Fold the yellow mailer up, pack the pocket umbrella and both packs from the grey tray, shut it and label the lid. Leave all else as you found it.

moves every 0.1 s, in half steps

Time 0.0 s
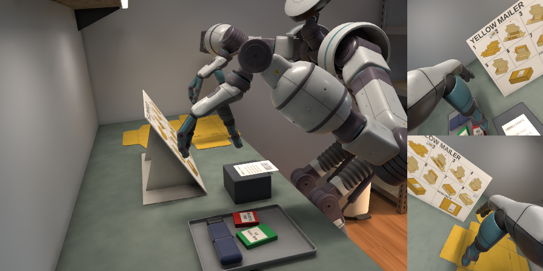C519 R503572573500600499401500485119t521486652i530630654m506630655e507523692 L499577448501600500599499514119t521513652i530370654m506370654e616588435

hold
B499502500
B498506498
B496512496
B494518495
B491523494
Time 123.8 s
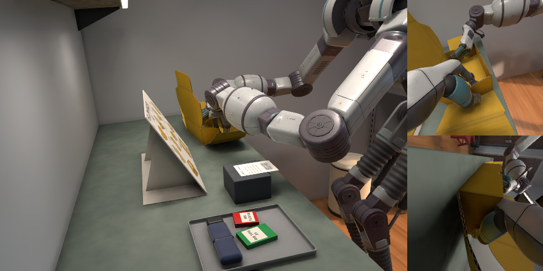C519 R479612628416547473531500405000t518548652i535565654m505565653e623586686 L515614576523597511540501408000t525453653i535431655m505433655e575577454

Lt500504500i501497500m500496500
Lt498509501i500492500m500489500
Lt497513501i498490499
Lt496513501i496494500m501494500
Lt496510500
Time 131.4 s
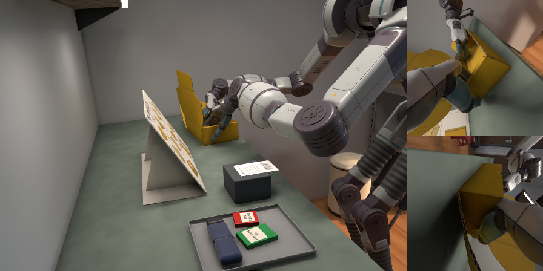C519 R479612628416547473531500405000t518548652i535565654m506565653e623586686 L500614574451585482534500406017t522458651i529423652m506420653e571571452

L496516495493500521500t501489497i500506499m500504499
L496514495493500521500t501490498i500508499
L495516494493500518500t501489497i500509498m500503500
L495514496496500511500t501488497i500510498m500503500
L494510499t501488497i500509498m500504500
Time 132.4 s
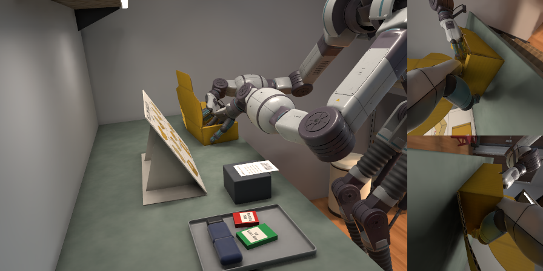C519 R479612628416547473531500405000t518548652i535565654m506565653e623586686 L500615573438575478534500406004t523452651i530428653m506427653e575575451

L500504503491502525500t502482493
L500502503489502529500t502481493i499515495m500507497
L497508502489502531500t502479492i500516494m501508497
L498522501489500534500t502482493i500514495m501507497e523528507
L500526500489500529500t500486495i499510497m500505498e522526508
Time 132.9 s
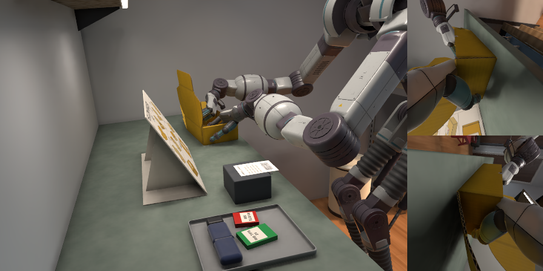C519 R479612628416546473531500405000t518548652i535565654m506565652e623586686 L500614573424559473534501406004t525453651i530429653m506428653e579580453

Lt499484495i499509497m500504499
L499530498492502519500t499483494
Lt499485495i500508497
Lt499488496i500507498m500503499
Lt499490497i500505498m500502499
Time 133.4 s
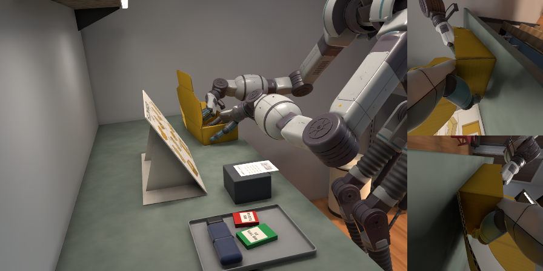C519 R479612628416547473530500405000t518548652i535566654m506565652e623586686 L500614573425560473534501406005t524454652i530429654m506428654e579580453

Lt498491497i499504498
R502522499 Lt498493497m500501499
Lt498493498i500503499
Lt499492497i500504499
Lt499488496i500507498m500503499
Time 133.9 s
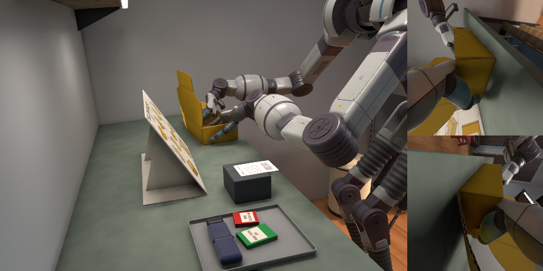C519 R479612628416547473530500405000t518548652i535566654m506565652e623586686 L500614573424560473534501406006t524454652i530428653m506427653e579580453

hold
L499528498490504523500t499487496m500504499
L499532498490504526500t499488496
L499536498489502529500
Lt499489497m500502499
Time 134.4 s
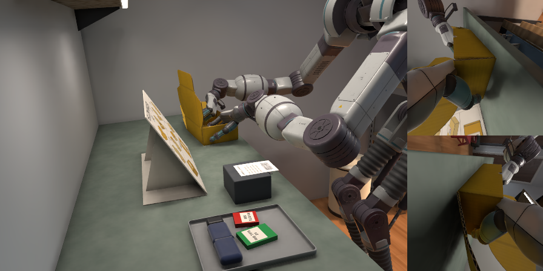C519 R480612628416547473530500405000t518548652i535566654m506565652e623586686 L500614573422556472535501406005t526454652i530429653m506428654e579581454

Lt498490497i500505498
hold
Lt497491497i500504499
Li499503499m500501499
Lt497492497
Lt497490497i499504499
R500524497496502511500 L502530499495504509500t498480493i500510496m500505498
R500522497496510511500t506527489i494481491m501493497 L503518498498504497500t500470487i500517493m500509496
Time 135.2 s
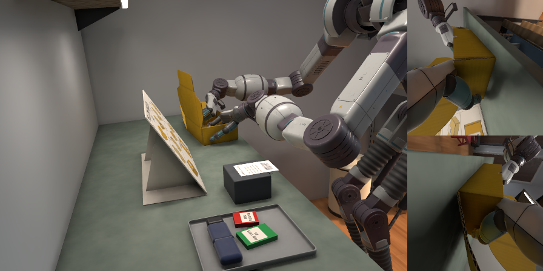C519 R479612628416547474529500404000t518548652i535566654m506565652e624586686 L500614573423558472534501406005t524454652i529429653m506428653e579581454

R502518496498510507500t503512496i497493497m500497499 L502512499499504498500i500518492
R500512497500504497500t501500500i499501500m499500500 Lt504470487m501509496
R498500497503500488500t501500500i499501500m500501500 Li499518492
R496484498505500481500t501501500
R500466503508496481500t501501500e466454531
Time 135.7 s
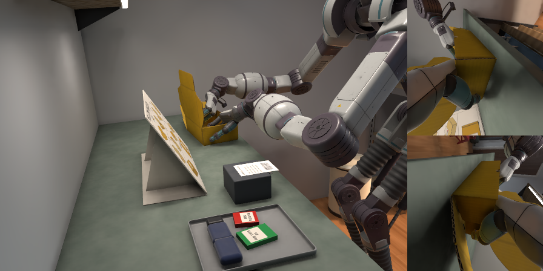C519 R480612628418553479525501403001t518546652i535567655m505567653e622582689 L500614573425560473533500406004t523453652i530430653m506429653e579580453

R506450508509488485500t500500499i500501500m500501500e467448533
R509446511507484487500t500496499i501506500m500505500
R510446513506484485500t502490500i499511500m500511500
R514450512502490483500t503487501i497513500m500514501
R519454511498496481500t502488501i498512500m500513501
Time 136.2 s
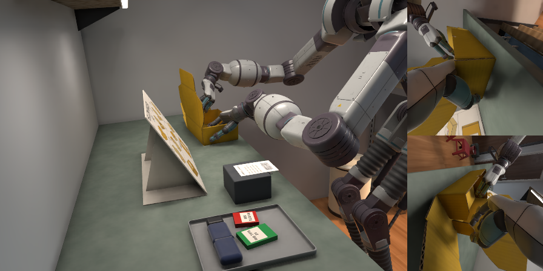C519 R482600630428565476535503406015t519539652i535575654m506575653e615571696 L500614573424560473533500406003t523453652i529430653m506429653e579580453

R521456511494500479500t501489500i496512500m500511501
R523458513493500478500t501490500i497511500m500511500
R523462513491500479500i497508500m500508500
R521466511491500479500
R520470510490500480500
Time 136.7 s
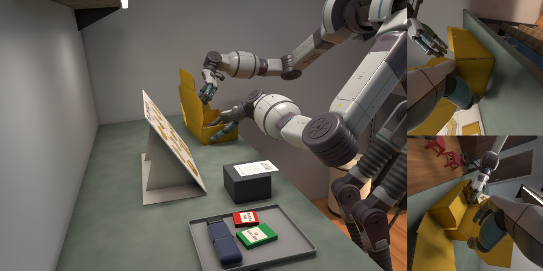C519 R489589633441576471534491407048t521524653i530592654m506593654e613564700 L500614573424560473533500406003t523453652i529430653m506429653e579580453

R520470510491500482500i500501500
R513482507493500488500
R505492504
hold
hold
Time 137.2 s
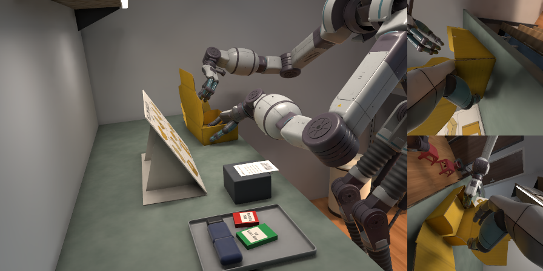C519 R492584634448579468533484407050t522523653i530593654m506593654e613562701 L500614573425560473533500406003t523453652i529430653m506429653e579580453

hold
R500502500
hold
R502502499
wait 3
R510500474498502494500t500497500i500503500m500503500 L505508484
R520500447498502491500e500502500 L507508464500504503500
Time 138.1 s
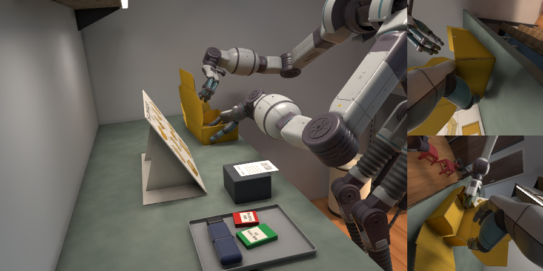C519 R493584633449580468533483407051t521523653i530594654m506594654e613563701 L500614573425560473533500406003t523453652i529429653m506429653e579580452

R526500429497504490500e499502498 L512508440e527486436
R526498432497504490500 L513508422500504503500e534480423
R526498432497504490500 L514508413498504504500e541476415
R525500435499504488500 L517508414498506504500e545474414
R526500432497504490500 L517508414e547472418
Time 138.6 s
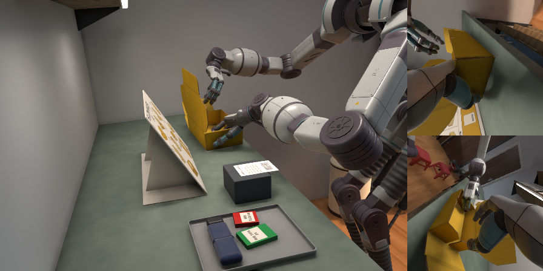C519 R500584616455584468527479406055t521520653i530596654m505596654e613564700 L504614556424560476530500405003t524453652i529429653m506430653e586574435

R525500435497504490500 L515508412500504503500e550470421
R527500434497504490500 L517508414500504503500t501471487i500520492m500506498e551468422
R525498435497504490500 L517508414500506503500e554466425
R526500432497502490500 L517508414e556464429
R524500433497502490500 L517508414498504504500e556462431
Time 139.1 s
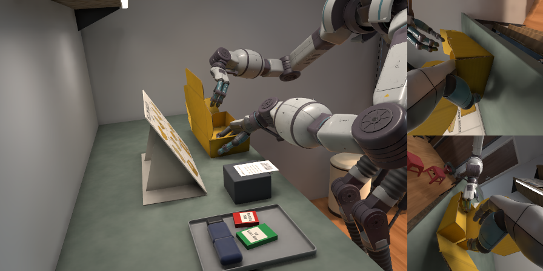C519 R507584599462587468522475406055t521520653i530596654m505596654e610566697 L508614535423560478528500404003t524453652i529429654m506430653e598565416

R524498433497504490500 L515508415498504504500
R525500435499504488500 L516508417498506501500
R527500434499504488500 L513508429
R523498442497504490500 L508508445
R502486499487506490500 L504508469
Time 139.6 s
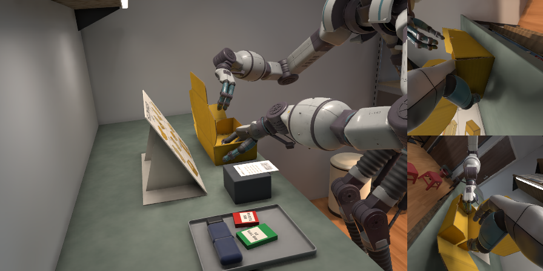C519 R514583583469590468516472405055t521520653i530596654m505596654e606570692 L511614518423560480525500403003t523453652i529429654m506430653e609556403

R481476560477506490500 Lt500478491i500515494m501505497
R464478601470506488500i500499500 Lt500492497i500505498m500502499
R457492607470506488500 Lt500501500i500499500m499500500
R449506603470506488500 Lm499500500
R446518597471508489500 Lt500499500
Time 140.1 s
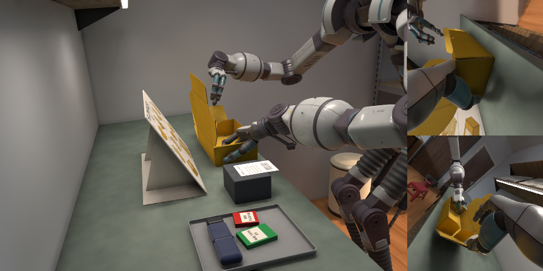C519 R506579602476583450507450414055t521520653i530595654m506596654e613571695 L511615516423560480525500403007t523455652i530427654m505429653e610555403

R446530593473508488500 Li500501500m501500500
R446542590473508488500e492524476 Lt499500500i500499500m501499501
R450560582473506488500e487528470 Lt499496499i500502499m501501500
R456578567473508488500e485534461 Lt500493498i500504499m500502500
R473594536477506490500e491540456 Lt500492498i500505499m500503499
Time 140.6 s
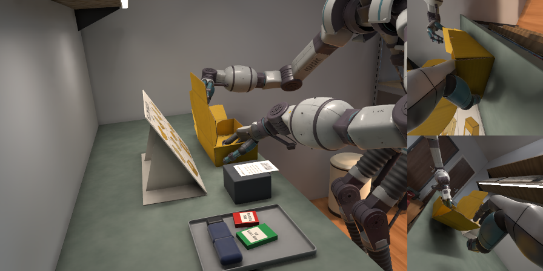C519 R494591622480571432496430428055t521520653i530595654m506596654e611579687 L511615516423560480525500403006t522454652i530427654m506428654e610555402

R488602507482506493500e498542456 L499506498499502506500
R504592469492504496500 Lt500494498
R511572446 Lt500495499i500502499
R510540454 Lt500497499m500501499
R505518481 Lt500498500i500501500m500501500
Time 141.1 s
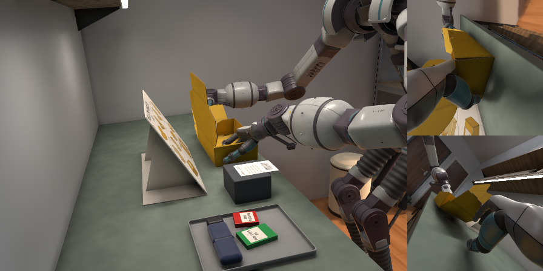C519 R495610616481566427492425435055t521520653i530595654m506596654e612588678 L511615516423560480525500403006t522454653i530427654m506429654e610554402

R500502500500500500500 Li500501500
hold
Lt500499500
R493502501 L500506500498500504500i500499500m500500499
R484500502500496500500 L500506503492500503500t500500499
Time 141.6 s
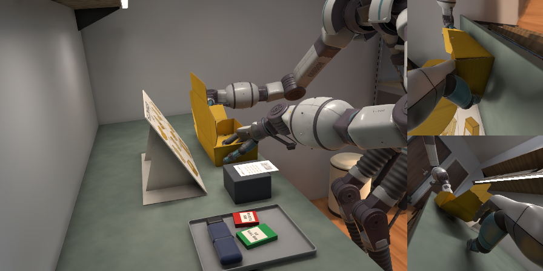C519 R494610616481566427492425435055t521520653i530595654m506596654e612588678 L511615516423560480525499403007t522455653i530427654m506428654e610554403

R484490492 L498508504488502504500
R494476472 L498508504488502504500m500500501
R507464457i500501500 L500508503491500505500t499497499i500502499m500501500
R513454452e509498511 Lt500492499i500504499m500502500
R513452452t500498500i500503500m500502500 Lt500488497i500507498m500504498
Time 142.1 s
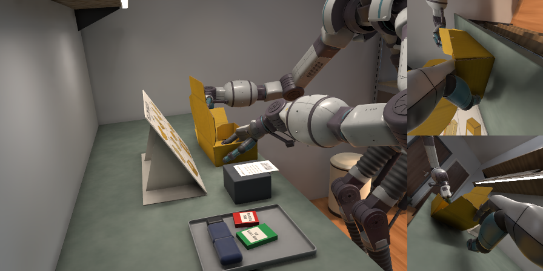C519 R494603609482566427493425434055t521520653i530596654m506596654e610588678 L511615517424559475525492404007t522455653i530427654m506428654e606554404

R514458449i500502500
R514466443t500497500i500503500m500503500 Lt500493498i500504499m500502499
R515472441500498500500 Lt500495499i500502500
R517480437t500497500i500504500m500503500 Lt500497499i500501500m500501500
R517486431498496501500e499508488 Lt500498499
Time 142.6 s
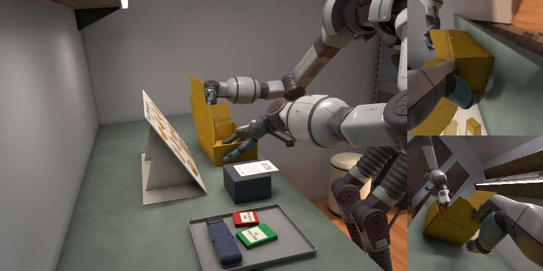C519 R498595595483566427493425434062t521517653i530599654m505600654e611589677 L511615517423559475525492404006t522455653i530428654m505429654e606555404

R516496429498492501500t500497500i500505500m500502500 Lt500499499i499500500m501500500
R512504430500484500500i500505500m500502500
R507508444500484500500 Lt499499500i500499500
R501508466500488500500i500503501
R502502483t500505501i500497501m500497501 Lt500497500i500501500
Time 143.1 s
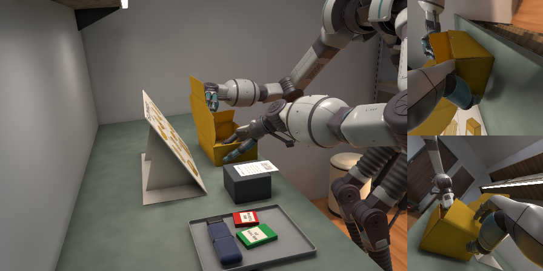C519 R501595580490566425500425434068t521514653i530603654m505602654e607591672 L511615517423560476525492403008t522456653i530427654m506428654e606554404

R500498487502496499500i500495500m500495500 Li500501500m499501500
R502504476507492499500t501508500m500498500 Lt500498499
R501516462516482501500t501517498i500491499m500495499
R500522457526478500500t500510499i500495500m500497500 Lt499499500i500499500
R498518468534480501500t499494500i501501500m500499500 Lt499499500m501500500
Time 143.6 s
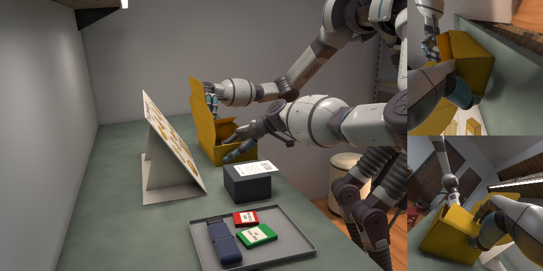C519 R502597575496570429506429429048t522527653i529595654m505597654e599588669 L511615517423559475525492404008t522456653i530427654m505429654e606554404

R500514480538484503500t500489501e446454512 Lm500499500
R499514483538488503500t501489501e450456511 Lt500498499i500501500m500498500
R499510488538488503500t501496500m500500501e452456510 Li500501500
R497510490539488505500t500501500i500500501
R495512491539488508500 Lt500497499
